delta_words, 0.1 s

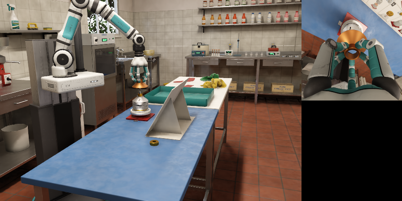R -76 292 1757, 0 100 0, -67 0 -74, 38, tips 0 -26 146, 27 -9 146, 17 23 146, -16 22 146, -25 -8 147. Base. Camera 543, 0 24 97, 100 2 0

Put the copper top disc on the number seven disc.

R left 1 down 20 away 1 close 14t500508497i490505495m493488494r506491496l512505494
